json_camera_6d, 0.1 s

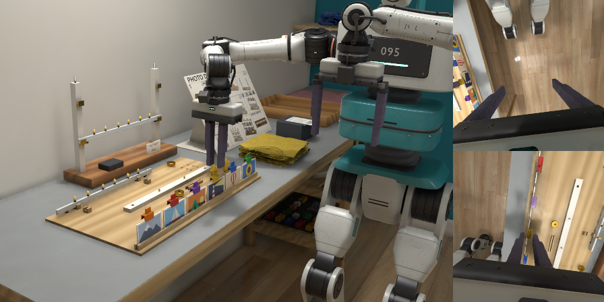R -29 29 1349, -3 95 31, -86 -19 48, 23. L 266 -37 1128, -3 95 31, 85 19 -49, 128. Base. Camera 574, 3 -95 -31
{"right": {"position": [-0.029, 0.029, 1.349], "rotation": [-0.514, 0.255, -0.819, -0.857, -0.188, 0.480], "gripper": 0.023}, "left": {"position": [0.266, -0.037, 1.128], "rotation": [0.529, -0.251, 0.811, 0.848, 0.192, -0.493], "gripper": 0.128}, "base": [0.000, 0.000, 0.000]}

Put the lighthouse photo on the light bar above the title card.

{"right": {"position": [-0.030, 0.043, 1.355], "rotation": [-0.508, 0.256, -0.823, -0.861, -0.186, 0.474], "gripper": 0.023}, "left": {"position": [0.266, -0.037, 1.128], "rotation": [0.529, -0.251, 0.811, 0.848, 0.192, -0.494], "gripper": 0.128}, "base": [0.000, 0.000, 0.000]}
